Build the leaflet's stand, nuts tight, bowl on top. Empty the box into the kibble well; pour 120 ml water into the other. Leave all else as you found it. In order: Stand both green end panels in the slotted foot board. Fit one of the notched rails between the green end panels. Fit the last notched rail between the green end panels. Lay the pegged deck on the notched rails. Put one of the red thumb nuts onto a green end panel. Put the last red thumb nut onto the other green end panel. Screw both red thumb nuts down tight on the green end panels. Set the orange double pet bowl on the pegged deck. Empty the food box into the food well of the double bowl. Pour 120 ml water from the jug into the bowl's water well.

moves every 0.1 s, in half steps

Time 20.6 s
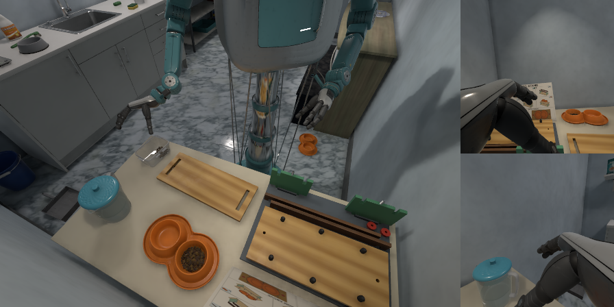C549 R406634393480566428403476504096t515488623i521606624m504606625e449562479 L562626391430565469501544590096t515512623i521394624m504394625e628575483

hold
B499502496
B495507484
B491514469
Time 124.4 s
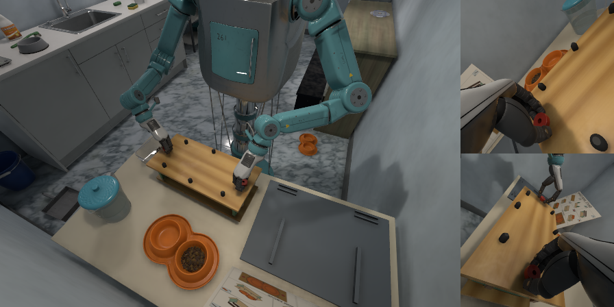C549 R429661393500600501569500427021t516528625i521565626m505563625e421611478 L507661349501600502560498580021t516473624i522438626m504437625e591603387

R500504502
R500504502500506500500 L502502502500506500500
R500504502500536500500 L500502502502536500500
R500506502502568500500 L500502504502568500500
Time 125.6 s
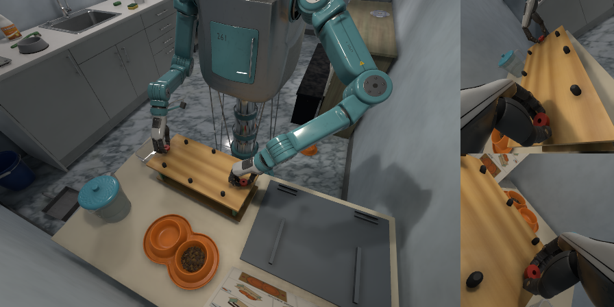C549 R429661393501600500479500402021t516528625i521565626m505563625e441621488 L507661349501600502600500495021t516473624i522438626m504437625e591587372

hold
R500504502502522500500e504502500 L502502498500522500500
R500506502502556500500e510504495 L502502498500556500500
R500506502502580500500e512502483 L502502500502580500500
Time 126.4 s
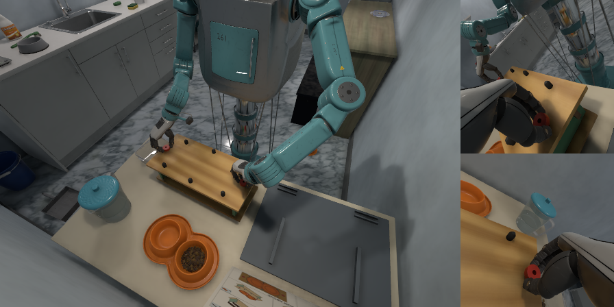C549 R429661393500600500411500455021t515528625i521565626m504563625e443620479 L507661349500600502560502420021t516473624i522438626m504437625e572588367

R500504502500532500500e508496479 L500502498500530500500
hold
hold
R500500500500500500500
hold
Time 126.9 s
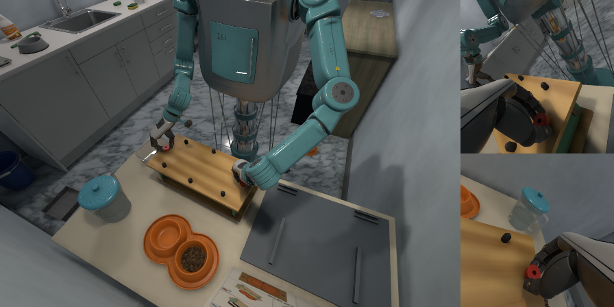C549 R429661393500600500408500462021t515528625i521565625m504563625e444619476 L507661349501600503554502416020t516473624i522438626m504437625e568588366

hold
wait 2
R500502500502494500500t502510498i499492498m500498500 L500502498500496500500t500490498i499507498m500504499
R500504502502488500500t500501500i500499500m500499500e477496508 L500502498500488500500t500499500i500501500m500501500
R500504502502474500500t500499500i500501500m500501500e455492518 L500502498500472498500t500501500i500499500m500499500
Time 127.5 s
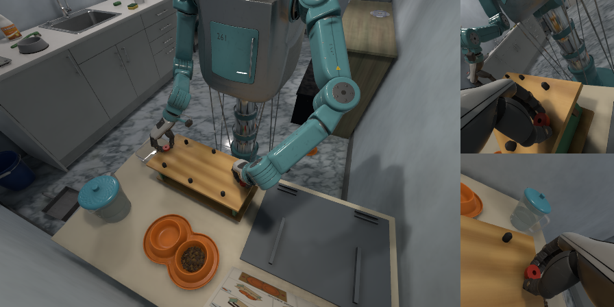C549 R429661393500600500409500458022t516528625i521566626m504563625e442619476 L507661349500600503557502418022t516474624i522437626m504437626e569588366

R502504502502456498500t499499500i500501500m500502500 L502502498500454498500t500501500i500499500m500498500
R502504500500430498500t499498500i500501500m500503500 L502502498498428498500t500502500i500498500m500498500
R502502500498410498500t499497500i500502500m500503500 L502500498498410498500t501502500i500497500m500498500
R500500502498408498500t500495500i500505500m500506500 L500498500498408498500t500505499i499491499m500494499
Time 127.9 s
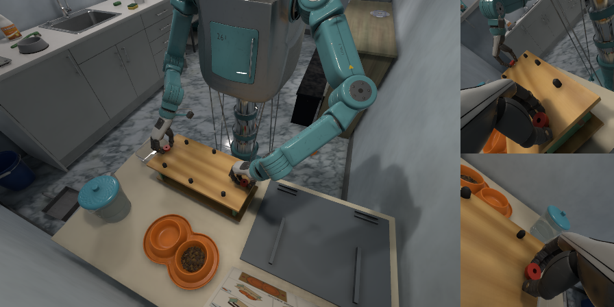C549 R429662393500600501439501421027t515525625i521569626m504566625e429616485 L508661349502600502589499454027t515476624i522434626m504434626e583588369

R500498500500412498500i500504499 L498500500500412498500t500504500
R500498498500416498500t500498499i500502499m500504500 L498500500500416500500t499501500i499495499
R498498498500418498500 L498500502500420500500t500499500i499500500e539520534
R498498500500416498500i500499500 L496498504500418500500t500498500i500501500e528556560
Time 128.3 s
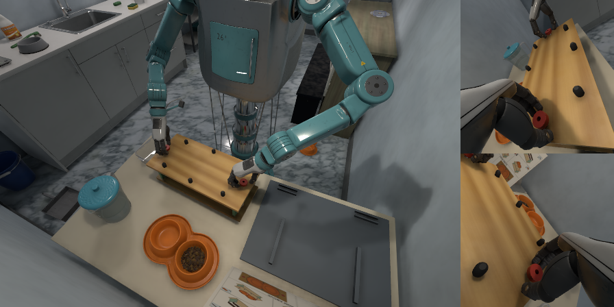C549 R429662393500600502498502400035t515522624i521572625m504571625e413607487 L507661349502600503599498514036t515479624i521427625m504429625e593588374

R498498500498414498500 L498500500500412498500e511578577
R498498498498410498500 L502500496498408498500
R498500498500408498500 L504500496498406498500
R498498496500406498500 L502500496498404498500
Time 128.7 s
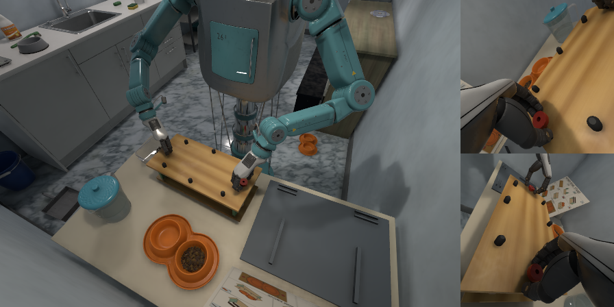C549 R429662394500600501559501420035t515522624i521571625m504571625e404596480 L507661349500600503570498572034t515478624i521428625m504429625e593604389

R500498498500404498500 L500502498498402496500
R502498498500400498500 L500502500500398496500
R502498498500396498500 L500500500500396496500
R502498498500396500500 L500502500499398494500
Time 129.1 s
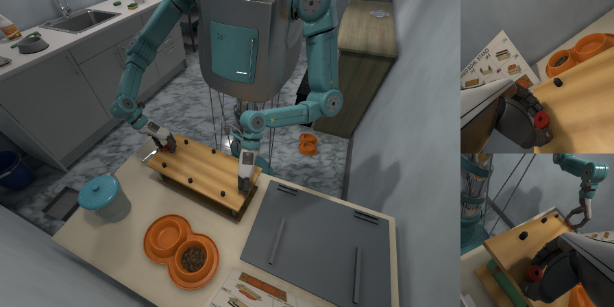C549 R429662393501600501598499480035t515522624i521571625m504571625e409593461 L508661349499600503503497600034t515478624i521428625m504429625e576616401

R500498498500424500500 L498502502499424494500
R500498500500464500500 L498500504500464496500
R500500502
hold
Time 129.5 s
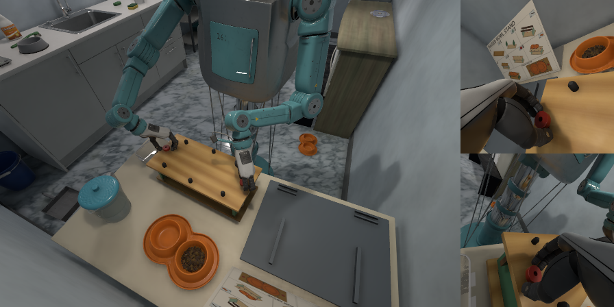C549 R429661393501600501599499515035t515522624i521571625m504571625e414590451 L508661349501600502468498595034t515478624i521428625m504429625e565619405

hold
hold
hold
R498502500 L498502500
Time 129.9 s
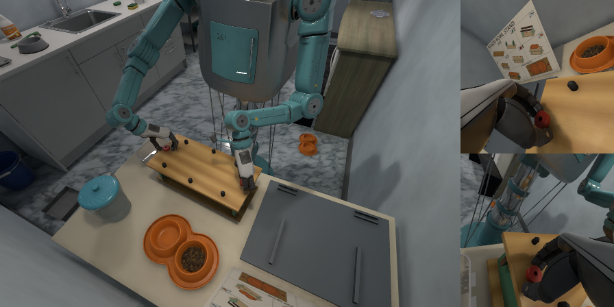C549 R429661393501600501599499515035t515522624i521571625m504571625e414590451 L508661349501600502469498595034t515478624i521428625m504429625e565619405

hold
L500502500
hold
hold
R502498502500504502500t500502500i500497500m500497500 L498498498498504502500t500497500i500503500m500503500
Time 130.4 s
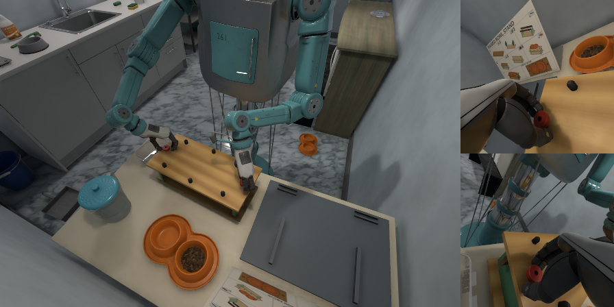C549 R429661393501600501599499514035t515522624i521571625m504571625e415590450 L507661349501600502469498595034t515478624i521428625m504429625e565619405

R504496502498508502500t500504500i500496500m500495500 L496498496496508502500t500496500i500504500m500504500
R502496502498510500500i500496500m500495500 L498498498496510502500t500496500i500504500m500504500
R502498500500512500500t500503500i500496500m500495500 L500500498498512500500t500496500i500504500m500504500
R502500500500518500500t500498500i500496500m500495500 L500500498500518500500t500501500i500504500m500504500
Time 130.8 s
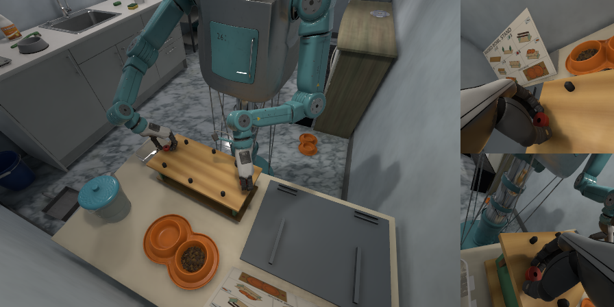C549 R429661393500600500600500506026t515525624i521566625m504565625e412591454 L507661349500600500477500597026t515474624i521433625m504434625e567619405

R500500500500528500500i500495500m500495500 L500500500500528500500i500504500m500504500
R500500500500558500500i500495500m500495500 L500500500500558500500i500505500m500499500e566480474
R500502500498588500500i500495500m500500499 L498500502500588500500t500499500i499500500m500499500
R500500498498602500500t501508499i500497499m500498499 L500500504500602500500t500490498i500504498m500502499
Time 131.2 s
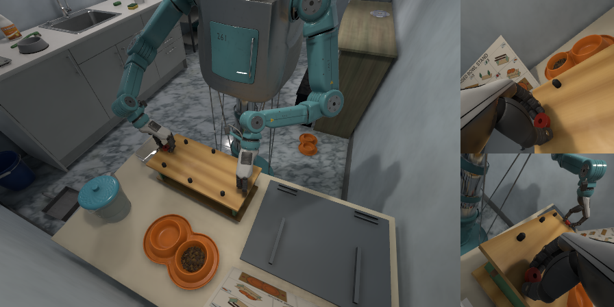C549 R430661393499600500591501458025t515522624i521562626m504563626e407594466 L507661349501600500526500597026t516476625i521436626m504435625e579615399

R498500498500604500500t501516497i500493497m500495498 L500502504500604502500t500482495i500508497m500506498
R500500498498602498500t502521495i499489496m500491497e497528581 L500500502502604502500t501479494i500513496m500507498
R500500498498600498500i499488496e527550572 L500500502502602502500
R498500498498596500500t502520494i499487495m501490496 L500500500502594502500i499513496m501507498
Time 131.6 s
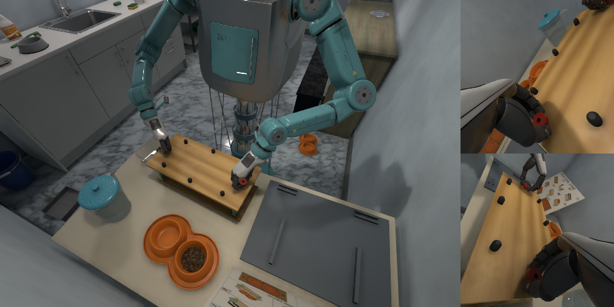C549 R429661393500600501538501408022t515526624i521561625m504563626e407601483 L507661349500600500585500552021t516472624i522437625m504436625e594601387

R498500498498590500500 L502500500500586502500
R500500500498584500500e563552524 L502500500500582500500i499512496e489442443
R500500500500582500500i499488496m500489496 L504500498500582500500
R498500500500582500500 L504500498502582500500
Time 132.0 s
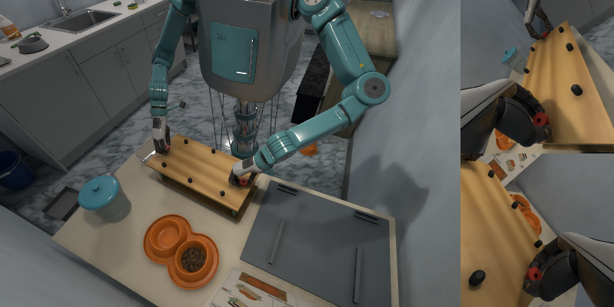C549 R429661393501600500478500403021t516526624i521561625m504563626e419611488 L507661349500600500600500494021t516473624i522437625m504437625e593590375

R498500500500590502500 L502500500502588500500
R498500502502600502500 L500500500500598500500
R498500502502606500500t500518495i500486495e579522446 L500500500500604500500
R500500502502604502500e554504435 L500500500500604500500
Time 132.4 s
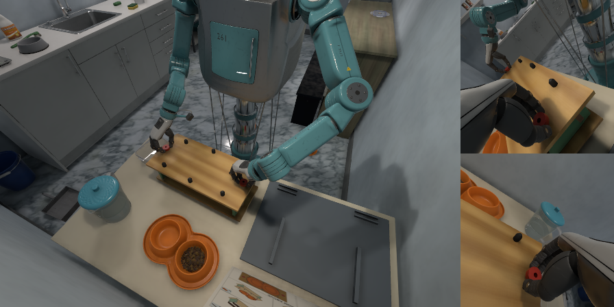C549 R429661392501600499418500442021t516527624i521562625m503563626e438619482 L507661349500600500571500430021t516472624i522437625m504437625e579590369

R500500502502570502500 L500500500500572500500
R502500504502530502500 L498498500500530500500
hold
hold
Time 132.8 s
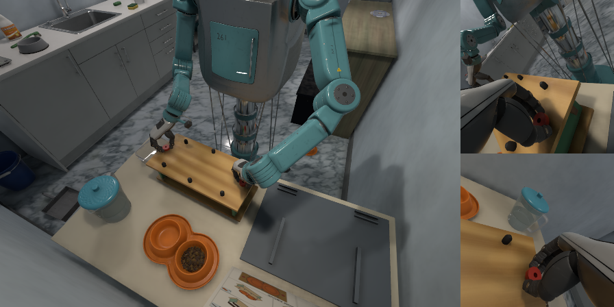C549 R428661392500600500407499462021t516526624i522561625m503563626e442619475 L507661349499600500554500416021t517473624i522437625m504437625e570589367

hold
Lt499481494
hold
L500498502
hold
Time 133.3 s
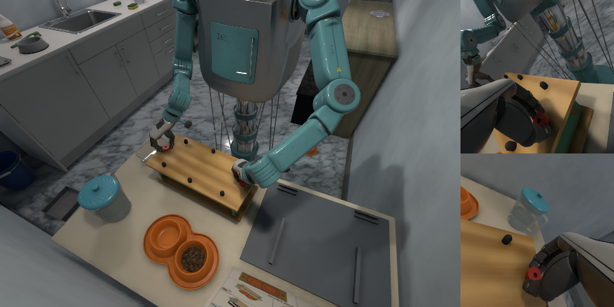C549 R428661392499600500407499462021t516526624i522561625m503563626e442619475 L507661349499600500554500416021t516473624i522437625m504437625e570590367

hold
R500500500500500500500
hold
hold
hold
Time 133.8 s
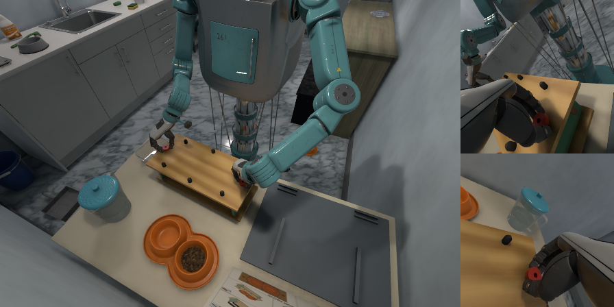C549 R428661392500600499407499462021t516526624i522561625m503562626e442619475 L507661349499600500554500416021t515472624i522437625m504436625e570590367

R502500502500494500500t499514497i499491497m501492497 L502498502500496500500t501487497i499508498m500505498
R504500504500486500500t500504499i500498499m500498499 L502498502500488500500t500496499i500502499m500502499
R504500504502470500500t500499500i500501500m500501500e470496521 L500498502500472500500t500501500i500499500m500499500
R502500504502454500500t500499500i500501500m500501500 L500498500500456500500i500498500m500499500
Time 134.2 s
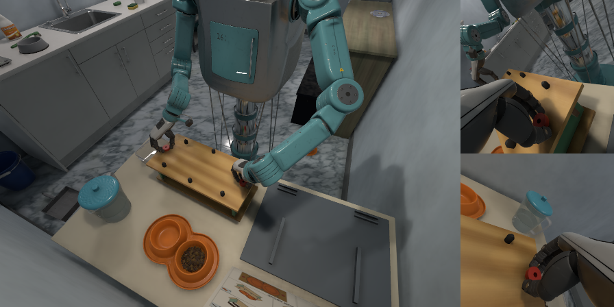C549 R429661392500600500412499452023t517526624i522563625m503564626e439619477 L507661349500600500562500422023t514474624i522437625m504436625e573590368

R500500502500430500500t499498500i500501500m500501500e430484543 L500500500500430500500t501501500i500498500m500498500
R500500502500410500500t499497500i500501500m500502500 L500500500500410500500t501502500i500497500m500497500
R500500502500404500500t499494500i500507500m500507500 L502500500500404500500t501504500i500494500m500494500
R500500500500408498500t499495500i499508499m500507499 L502500500500408500500i500494500m500494500
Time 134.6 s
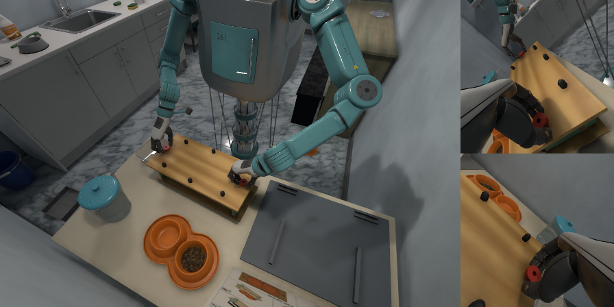C549 R429661393499600500455499411030t516522624i522566626m503567626e423614486 L508661349501600499596499471029t515477624i522433625m504432625e588590372

R500498500502410498500t499498500i499507499 L498500502502412502500t500501500m500497500e548514538
R500498500502410500500t499502500i499502500m501502499 L496500504502412502500e533544557
R498500500500410498500 L500500502500410500500
R496500500500410498500 L500500498500410500500e504560564
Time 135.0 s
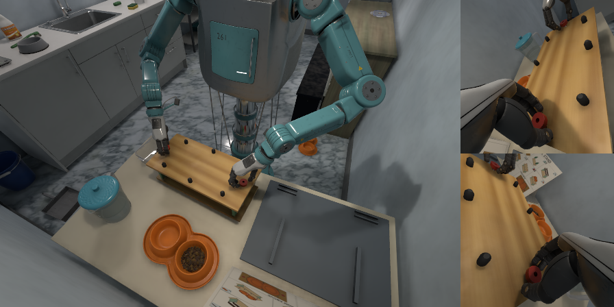C549 R429661393499600501520501402036t515521624i521572625m504572625e408602486 L507661350500600501594499535034t515478624i522428625m504428625e595596382

R496498498500410500500 L500500496498408500500
R496498498500410500500 L502502498498406500500
R498498498500406498500 L502500498500406500500
R500498498502402498500 L502500500500402498500
